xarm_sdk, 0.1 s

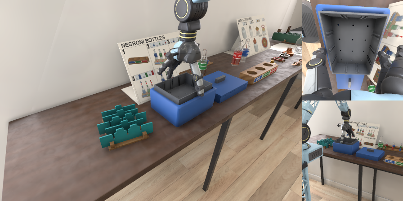R 701 -3 130, 1 -1 -100, 100 2 1, 152, tips 0 -93 176, 30 124 157, 0 90 178, -30 120 161. Camera 281 448 452, 69 -46 -56, -57 -82 -3
arm.set_servo_cartesian([701.1, -3.3, 129.6, 179.7, 0.3, 91.0])
arm.set_gripper_position(850)
arm.move_thumb(0.0, -92.6, 175.8)
arm.move_index(30.3, 123.9, 157.3)
arm.move_middle(0.0, 90.2, 178.1)
arm.move_ring(-30.3, 120.5, 160.7)

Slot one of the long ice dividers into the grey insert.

arm.set_servo_cartesian([701.5, 2.0, 153.0, 179.4, 0.2, 90.8])
arm.move_thumb(0.0, -89.1, 175.8)
arm.move_index(30.3, 124.3, 157.0)
arm.move_middle(0.0, 86.7, 178.1)
arm.move_ring(-30.3, 125.1, 157.0)
